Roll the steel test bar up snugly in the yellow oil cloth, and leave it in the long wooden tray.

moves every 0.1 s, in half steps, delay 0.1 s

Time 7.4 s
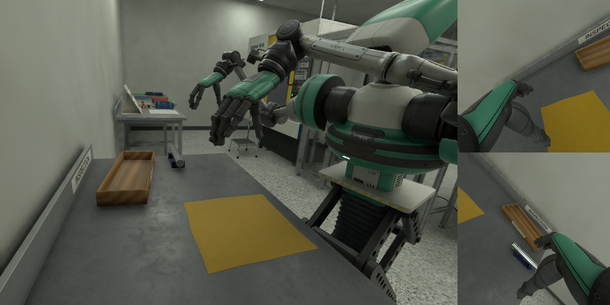C517 R482526484500600499416500445096t515488623i521606624m504606625r487607622l472604602e554534529 L509527371500600500583499556096t515512623i521394624m504394625r487393622l472396602e589498326

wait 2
R499500496
R495502489500498500500
R491502479498494501500e489500495
R488502472497492499500e483500492
R487502463496490501500e479498490
R485506455497490499500e476496489
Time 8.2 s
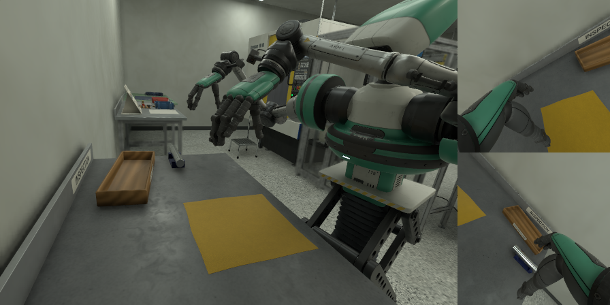C517 R480527479500600498419499441096t515488623i521606624m504606625r487607622l472604602e551534527 L509527371501600500583499556096t515512623i521394624m504394625r487393622l472396602e589499326

R483506449496488501500e475494488
R482506444496488501500e472492487
R482504440496486501500e472490487
R481506436498486501500e468486485
R481504436498486501500e468482485
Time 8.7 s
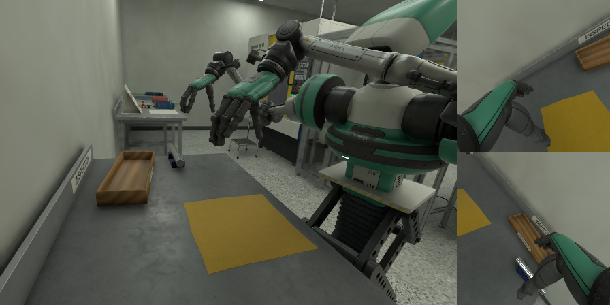C517 R476528466501600495426498433096t515488623i521606624m504606625r487607622l472604602e544531524 L509527371501600500583499556096t515512623i521394624m504394625r487393622l472396602e589498326

R481508436498488501500e471484485
R483508437499488503500e471478485
R483508442501490502500e475476488
R483512449503492501500e475470488
R482512454503494501500e479470490
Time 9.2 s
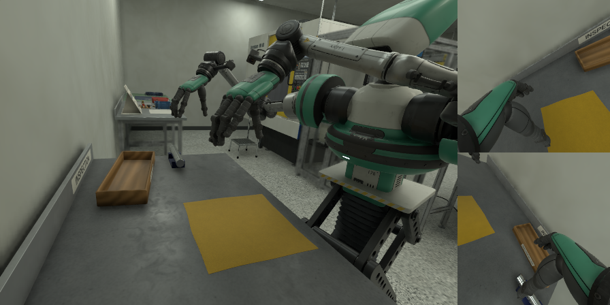C517 R471531449501600497434498425096t515488623i521606624m504606625r487607622l472604602e537524521 L509527371500600500583500556096t515512623i521394624m504394625r487393622l472396602e589498326

R480516466504496502500e487470494
R478516474504498502500e491470497
R477518487504502502500e496464501
R474520498504504502500e499470503
R471522510504506502500e504470507
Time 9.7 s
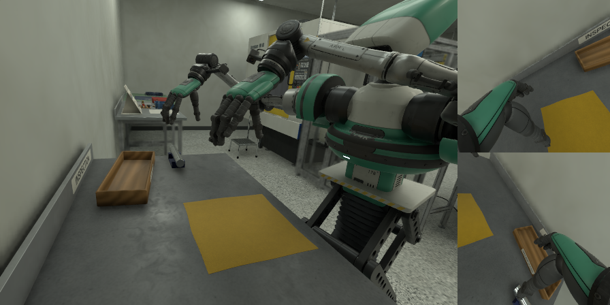C517 R466535444500600500435500424096t515488623i521606624m504606625r487607622l472604602e535515520 L509527371501600500583499556096t515512623i521394624m504394625r487393622l472396602e589499326

R468522521504510502500e506470508
R470524534504512502500
R471522543504514502500e516468513 Le501500502
R472526552503516501500e518472517
R473526556501518502500e521480517
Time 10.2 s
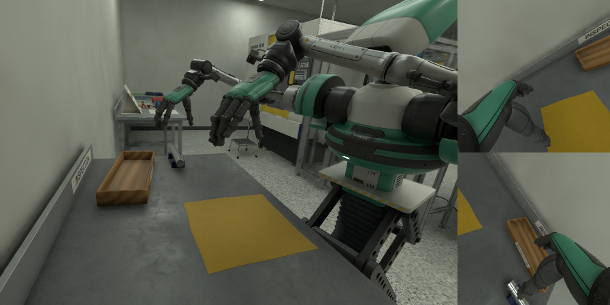C517 R458541453499600504427502432096t515488623i521606624m504606625r487607622l472604602e537508523 L509527371501600500583499556096t515512623i521394624m504394625r487393622l472396602e589499326

R474526563500518500500e524484518
R480526564500518500500e523488516
R484528566499518498500e527494518
R487528564497516499500e525496517
R489528560497516499500e524496515
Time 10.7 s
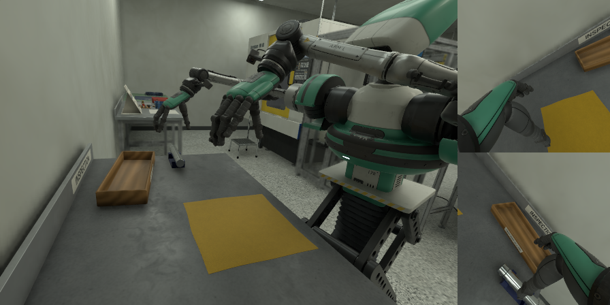C517 R453547467499600503418501443096t515488623i521606624m504606625r487607622l472604602e543505527 L509527371500600500583499556096t515512623i521394624m504394625r487393622l472396602e589498326

R491526556497514499500e524500515
R494524549497514499500e517502511
R498520544497512499500e517506511
R500520536499510498500
R500514529498508501500
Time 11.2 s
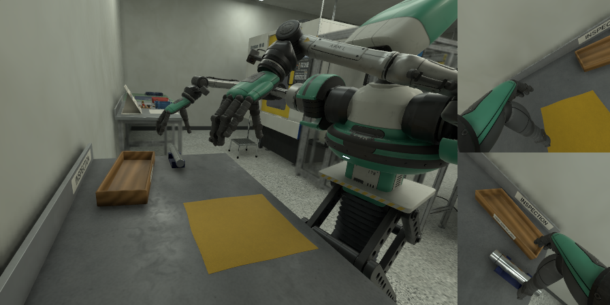C517 R451553479500600501412500453096t515488623i521606624m504606625r487607622l472604602e548506529 L509527371500600500583499556096t515512623i521394624m504394625r487393622l472396602e589498326

R500512522498506501500
R500508514
hold
hold
hold
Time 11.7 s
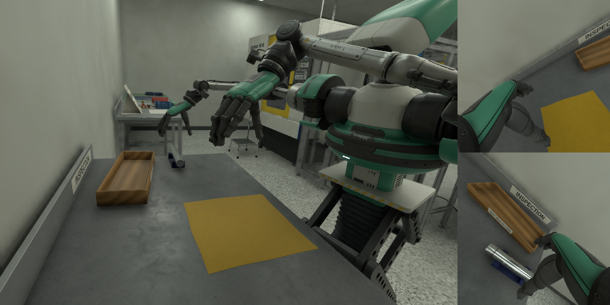C517 R451556484500600500410500456096t515488623i521606624m504606625r487607622l472604602e550505530 L509527371501600500583499556096t515512623i521394624m504394625r487393622l472396602e589498326

hold
hold
R502498499
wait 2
R500502500
R502520499t500505501i500495501m500495500r500495500l500497502
R501540497t500507501i500493501m500492500r500492500l500495503
R501552497t500508501i500488501m500488500r500488500l500491504
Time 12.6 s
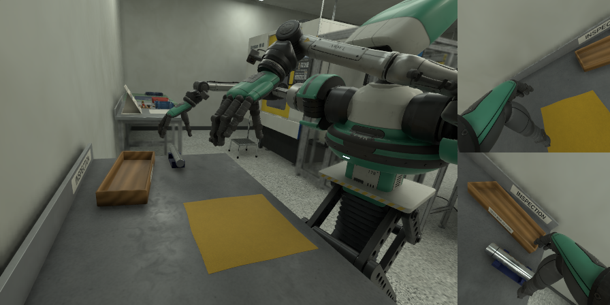C517 R451561483500600500410500456091t515494624i521599625m504600625r488600622l472601604e549505530 L509527371500600500583499556096t515512623i521394624m504394625r487393622l472396602e589498326

R501554497t500508500i500493500m500488500r500488500l501491504
R501552497t500511500i500490500m500488500r500488500l501492503
R501552497t500512500i500489500m500488500r500488500l500492503
R501546497t500513500i500489500m500490500r500495500l500490502
R501542497t500505500i500496500m500495500r500495500
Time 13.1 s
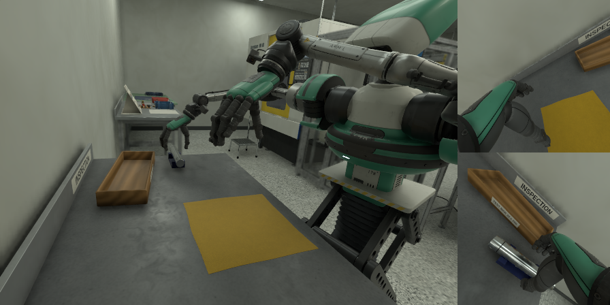C517 R452573482500600500410500456061t515508624i521584626m504583625r488584622l472588609e548506529 L509527371500600500583499556096t515512623i521394624m504394625r487393622l472396602e589498326

R501534497t500504500i500496500m500497500r500497500
R500528500t500502500i500498500
Rt501514499i500492499m500496499r500498500
R500504500t500502500i500499500m500499500
hold
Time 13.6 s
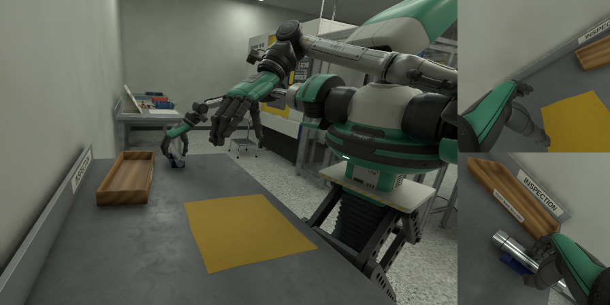C517 R451578482500600500410500456044t516519624i521577625m504579625r488581622l473583609e547507529 L509527371501600500583499556096t515512623i521394624m504394625r487393622l472396602e589498326

R502500499t499501500i500496500m500496500r500495500l500496500
Ri500495500m500495500
Ri500495500m500495500r500495500l500496500
Rt500504500i500495500m500495500r500495500l500496500
Ri500495500m500495500r500495500l500496500
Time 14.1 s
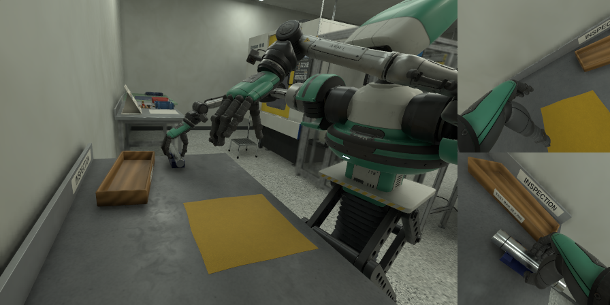C517 R452578482500600500410500456039t515520624i521573625m504574625r488575622l472578609e547507529 L509527371501600500583499556096t515512623i521394624m504394625r487393622l472396602e589498326

Rt500503500i500495500m500495500r500495500l500496500
Rt500503500i500495500m500495500r500495500l500496500
Rt500504500i500495500m500495500r500495500l500496500
Ri500500499m500495500r500495500l500496500
Rt500499500i500498500m500499500r500494500l500495500
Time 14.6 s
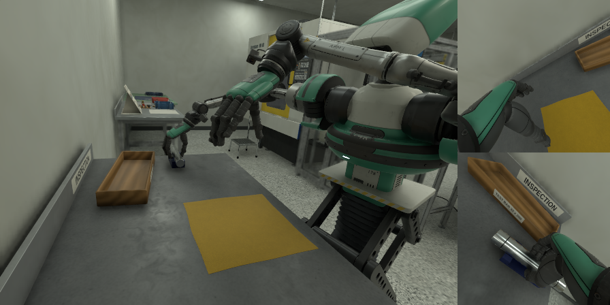C517 R451578482500600500410500456030t515523624i521569625m504567626r488566622l472571609e547507529 L509527371501600500583499556096t515512623i521394624m504394625r487393622l472396602e589498326

Rt501512497i500492498m500498499r500495500l500492500
Rt502525492i499485496m500494497r500496499
Rt503533488i499481494m500491496r500495498
Rr500494498
Rt503532488i500481494m500491497r501495498l500499500
hold
